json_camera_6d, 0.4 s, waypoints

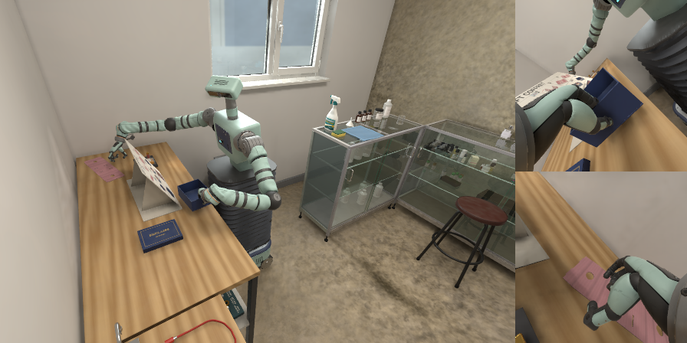R -852 -68 1569, 13 91 40, -62 39 -68, 31, tips 13 9 91, 13 69 91, 5 36 62. L -268 148 1244, -25 68 69, 58 67 -46, 0, tips 14 -32 104, 19 -42 105, 5 -42 105. Base. Camera 864, 5 -86 -51
{"right": {"position": [-0.852, -0.068, 1.569], "rotation": [0.770, 0.160, -0.618, -0.625, 0.387, -0.678], "gripper": 0.031, "thumb": [0.013, 0.009, 0.091], "index": [0.013, 0.069, 0.091], "middle": [0.005, 0.036, 0.062]}, "left": {"position": [-0.268, 0.148, 1.244], "rotation": [0.778, -0.286, 0.559, 0.578, 0.673, -0.461], "gripper": 0.000, "thumb": [0.014, -0.032, 0.104], "index": [0.019, -0.042, 0.105], "middle": [0.005, -0.042, 0.105]}, "base": [0.000, 0.000, 0.000]}

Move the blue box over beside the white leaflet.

{"right": {"position": [-0.868, -0.018, 1.564], "rotation": [0.757, 0.172, -0.630, -0.641, 0.385, -0.664], "gripper": 0.032, "thumb": [0.013, 0.009, 0.091], "index": [0.013, 0.070, 0.091], "middle": [0.005, 0.037, 0.063]}, "left": {"position": [-0.297, 0.153, 1.289], "rotation": [0.795, -0.271, 0.542, 0.555, 0.686, -0.470], "gripper": 0.000, "thumb": [0.018, -0.054, 0.094], "index": [0.016, -0.028, 0.098], "middle": [0.004, -0.035, 0.101]}, "base": [0.000, 0.000, 0.000]}
